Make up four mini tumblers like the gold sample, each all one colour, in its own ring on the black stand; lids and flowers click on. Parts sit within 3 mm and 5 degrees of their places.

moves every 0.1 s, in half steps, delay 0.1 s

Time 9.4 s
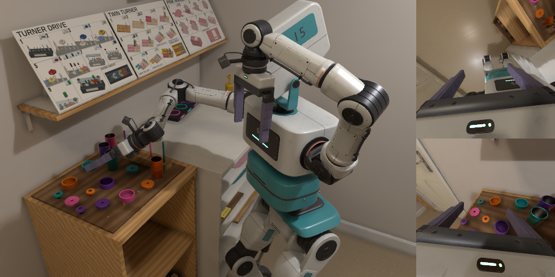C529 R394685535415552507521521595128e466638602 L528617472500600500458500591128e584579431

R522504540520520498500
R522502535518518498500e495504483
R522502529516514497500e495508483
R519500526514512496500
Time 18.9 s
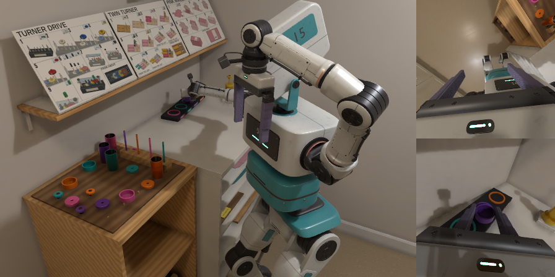C529 R469704753482550585598500521057e545667655 L528617473500600500458500591128e584579431

hold
hold
R495502515
R490504528
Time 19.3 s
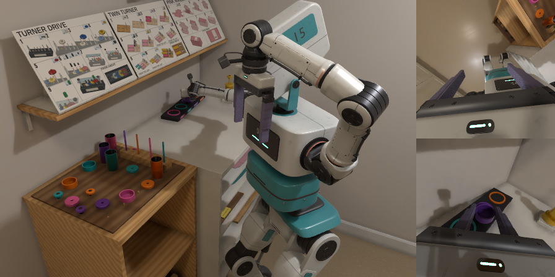C529 R468704754482550585598500521057e543667656 L528617472500600500458500591128e584579431

R488510534
R488514534
R492516523
R497516508
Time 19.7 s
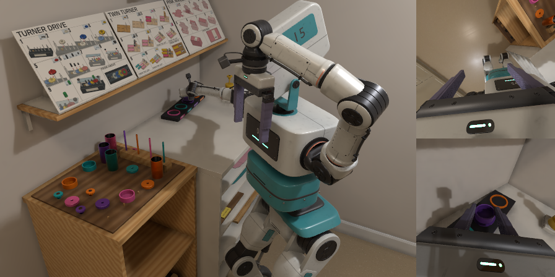C529 R466707761482550585598500521057e535665656 L528617473500600500458500591128e584579431

R499516502
R502514501
R501510498
hold
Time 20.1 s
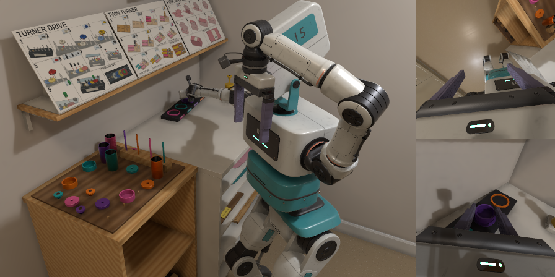C529 R466709761481548585598500521057e535666656 L528617472500600500458500591128e584579431

hold
hold
R502500501
R502492501
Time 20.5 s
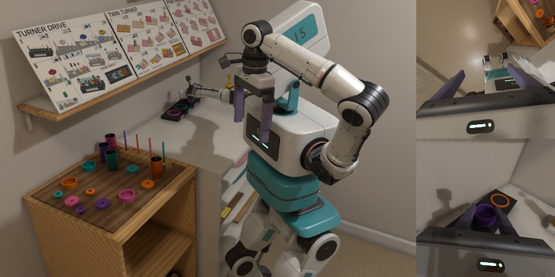C529 R466709761481549585598500521057e535665656 L528617472500600500458500591128e584579431

R500488500
R498488499
hold
hold
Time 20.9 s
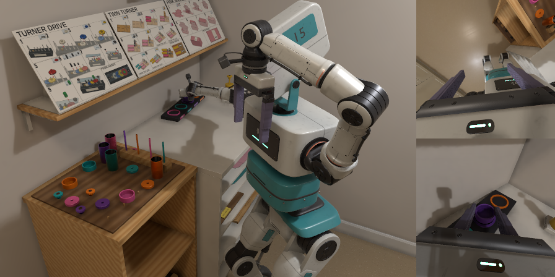C529 R466707761482550585598500521057e535664656 L528617472500600500458500591128e584579431

hold
R502504501
R502508501
R502510501
R500510500
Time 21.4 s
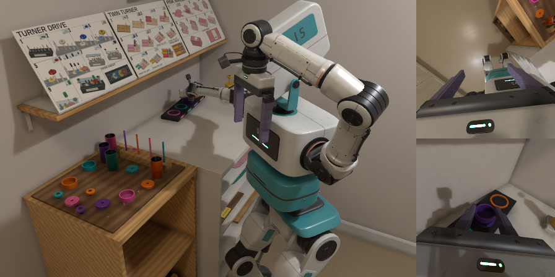C529 R466708761482550585598500521057e535665656 L528617473500600500458500591128e584579431

R500506500
R500504500
hold
hold
R500504500498500499519
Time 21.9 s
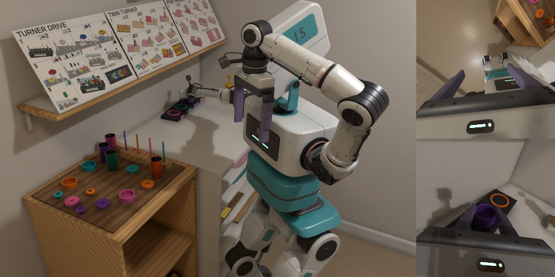C529 R466709761482549585598500521057e535665656 L528617472500600500458500591128e584579431

hold
hold
hold
hold
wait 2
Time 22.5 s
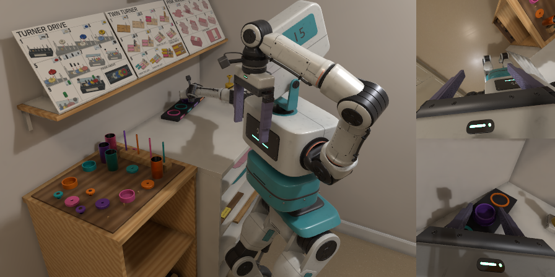C529 R466710761482550585598500521076e535665656 L528617473500600500458500591128e584579431

hold
R502482494e509506499
R502466488e519498500
R506468477e527498501
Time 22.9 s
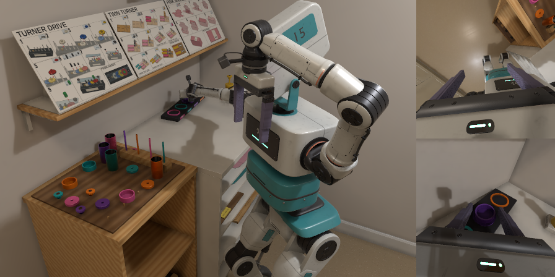C529 R466707760482550585598500521076e537665656 L528617473500600500458500591128e584579431

R509472463
R512468443
R515462427
R513458414502498501500e558510491
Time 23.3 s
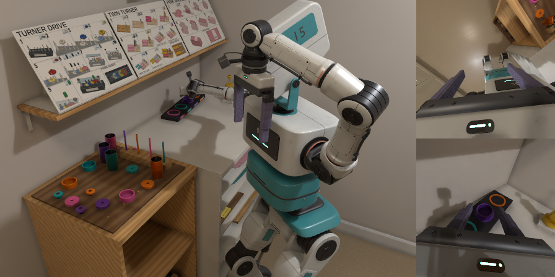C529 R468701752482550585598500521076e544665656 L528617473500600500458500591128e584579431

R507458407502494501500e555514488
R495458405502488501500e546504491
R485458405502484501500e536496494
R474456406500482500500e520494497
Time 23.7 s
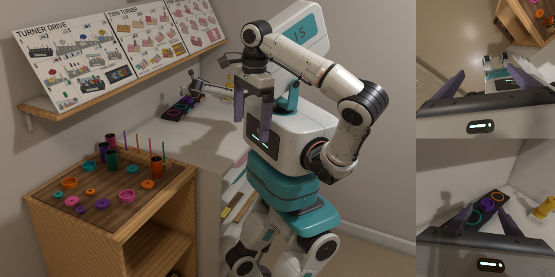C529 R469690729475548584596500528076e559667653 L528617472500600500458500591128e584579431

R465454407499482497492e506494500
R460456410498482499500e492490504
R455456412496480499500e483490507
R450456413496480499500e473488510
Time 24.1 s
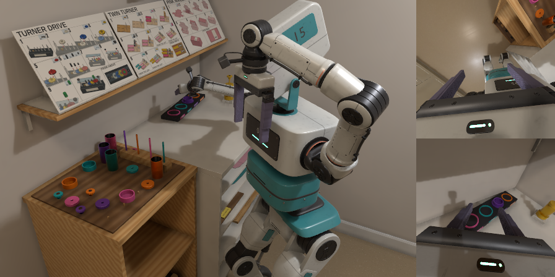C529 R462680709464549580591500541073e558665654 L528617472500600500458500591128e584579431

R446456411498480499500e466486511
R446460413498480499500e458486511
R444464412498478499500e456486510
R442468412500478500500e454484509
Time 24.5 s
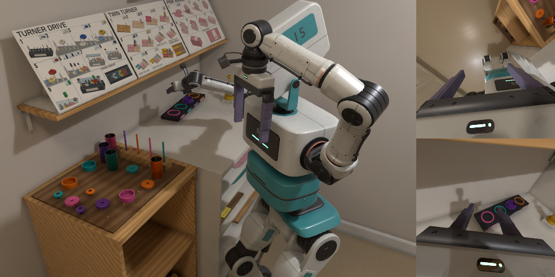C529 R450670689453550572584500555068e550662656 L528617472500600500458500591128e584579431

R443470410500478500500e451484508
R441474409502478501500e449486505
R440478411501476503500e448482503
R438482410501476503500e450482504
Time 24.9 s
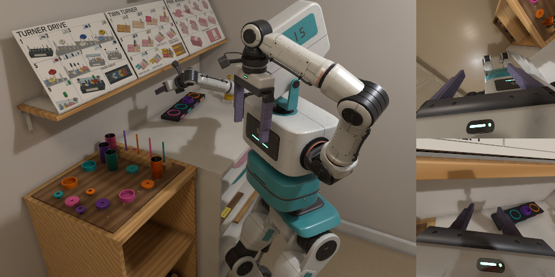C529 R437664669441549564573500568068e538658657 L528617473500600500458500591128e584579431

R436486410503476503500e447482500
R434490409502478505500e444476497
R436494410502480505500e441476494
R436496412502482505500e436474490
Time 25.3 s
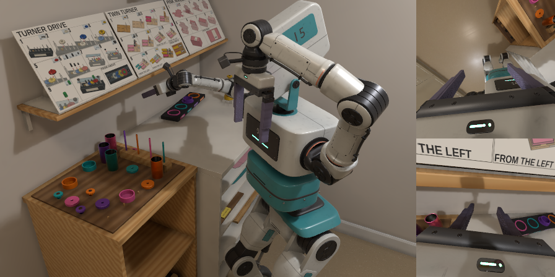C529 R423661649429546553560500580068e525653657 L528617473500600500458500591128e584579431

R433498413502484505500e429472484
R433500413503488503500
R435502414503490503500
R434506415501494504500
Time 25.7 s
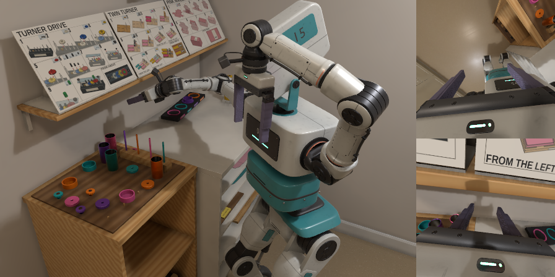C529 R409661629423543547552500586068e508646651 L528617473500600500458500591128e584579431

R436508416501496504500
R438512417501500503500
R440516417501502503500e416470432
R440518417501506503500
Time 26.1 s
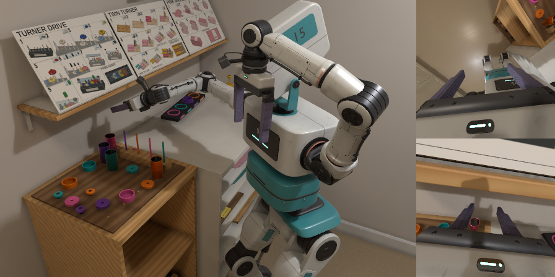C529 R395663611421541546551500586068e489640639 L528617473500600500458500591128e584579431

R444520419501510503500
R448530418500512500500
R452534419500514500500
R464540428500516500500
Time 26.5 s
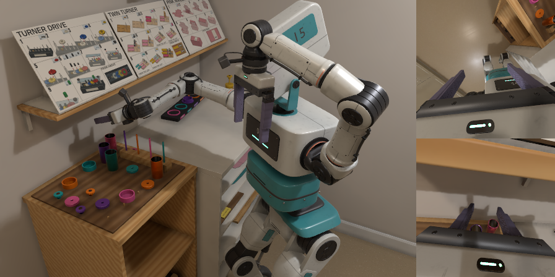C529 R382669593425540553558500581068e471638616 L528617472500600500458500591128e584579431

R479546440500518500500
R496548465499514502500
R510550491499512502500
R519552517500514500500
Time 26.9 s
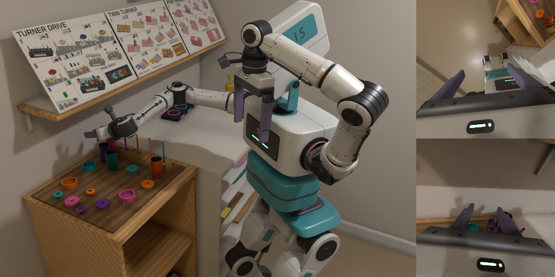C529 R379679582432539562568500573068e465642601 L528617472500600500458500591128e584579431

R525554532500518500500
R523546531500516500500
R519534526500514500500
R513522517500510500500
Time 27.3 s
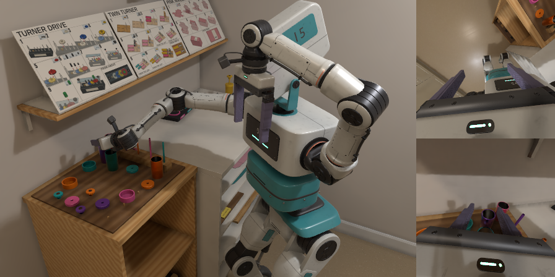C529 R384690588440539570576500565068e465647601 L528617472500600500458500591128e584579431

R506512508500506500500
hold
R502502501
hold
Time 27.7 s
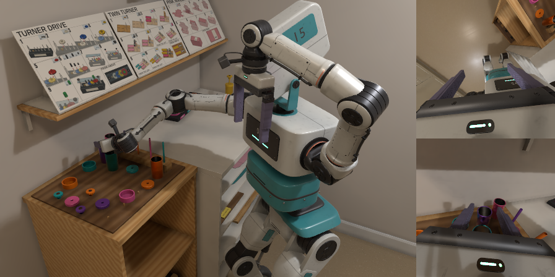C529 R385692590443539573579500561068e465648600 L528617472500600500458500591128e584579431

R500500500
R497502501
R494514506e499500497
R489526513e502504501
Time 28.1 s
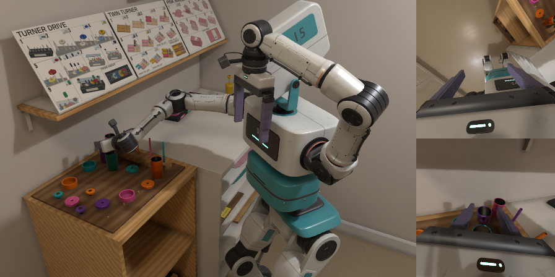C529 R385693590443539573579500561068e465648600 L528617472500600500458500591128e584579431

R488536515e502512501
R488542515
R492534510
R496520505
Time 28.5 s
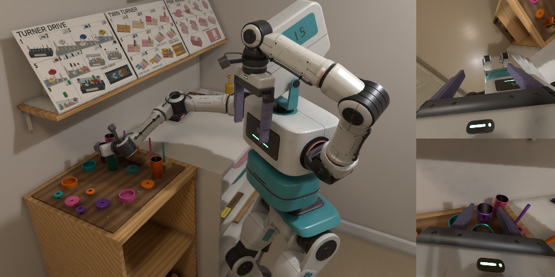C529 R382701593444539573579500561068e465651599 L528617472500600500458500591128e584579431

hold
hold
R500500500500500500470
hold
hold
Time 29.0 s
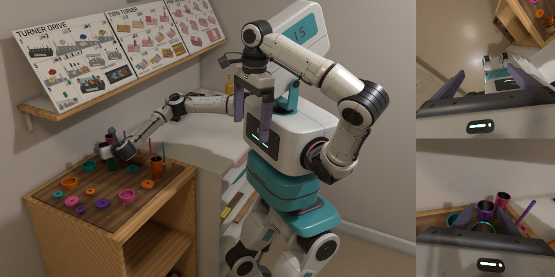C529 R382703593443539573579500561068e465652599 L528617472500600500458500591128e584579431

hold
hold
hold
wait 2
R500482500
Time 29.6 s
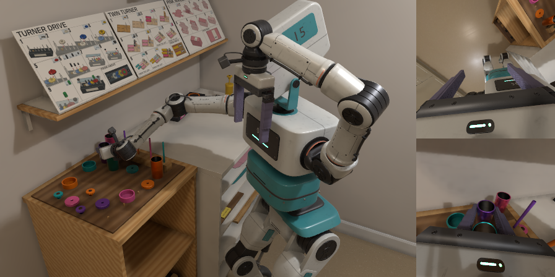C529 R382702593443539573579500561049e465652599 L528617472500600500458500591128e584579431

R500460500501498498500
R503434503500494500500
R510418508499492502500
R520414522501486503500
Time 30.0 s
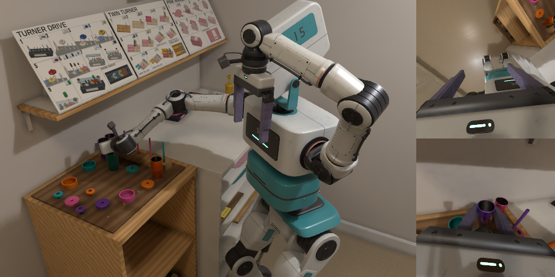C529 R382694594442539571577500563049e466648603 L528617472500600500458500591128e584579431

R527418537504482501500
R534432559505484504500
R542446574505486504500
R545462584505488504500
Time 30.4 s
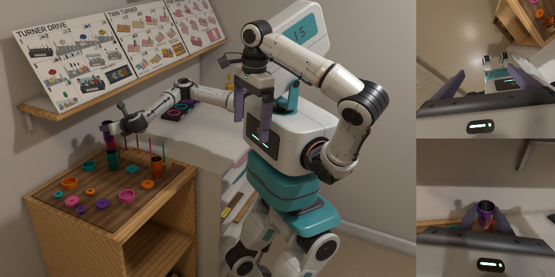C529 R389676604432536563568500573049e478641627 L528617472500600500458500591128e584579431

R545474588504490506500
R546486592506496506500
R546494592506500506500
R545500594506502506500
